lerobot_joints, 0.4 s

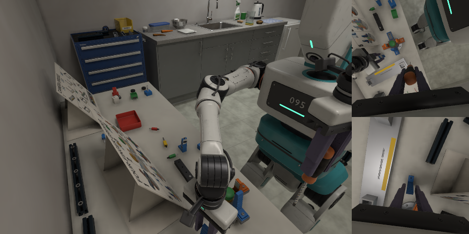R joints 98 -11 -105 47 -73 84 43, 534 70 57, 0 0 -100, 21 -98 0, 33. L joints 151 39 -112 108 -42 95 138, 333 167 305, 0 0 -100, -97 25 0, 30. Torso joints 281. Base. Camera 726 263 636, -40 -71 -57, -86 50 -2
{"right_j1.pos": 98.0, "right_j2.pos": -10.6, "right_j3.pos": -104.6, "right_j4.pos": 46.8, "right_j5.pos": -73.2, "right_j6.pos": 84.0, "right_j7.pos": 43.4, "right_grip.pos": 25, "left_j1.pos": 150.6, "left_j2.pos": 39.3, "left_j3.pos": -112.5, "left_j4.pos": 108.3, "left_j5.pos": -42.0, "left_j6.pos": 95.2, "left_j7.pos": 137.5, "left_grip.pos": 23, "t1.pos": 280.9, "forward.pos": 0.0, "left.pos": 0.0, "turn_left.pos": 0.0}

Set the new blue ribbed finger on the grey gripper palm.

{"right_j1.pos": 98.4, "right_j2.pos": -10.6, "right_j3.pos": -104.4, "right_j4.pos": 46.8, "right_j5.pos": -73.0, "right_j6.pos": 84.4, "right_j7.pos": 43.4, "right_grip.pos": 0, "left_j1.pos": 150.6, "left_j2.pos": 39.3, "left_j3.pos": -112.5, "left_j4.pos": 108.3, "left_j5.pos": -42.0, "left_j6.pos": 95.2, "left_j7.pos": 137.5, "left_grip.pos": 0, "t1.pos": 281.0, "forward.pos": 0.0, "left.pos": 0.0, "turn_left.pos": 0.0}
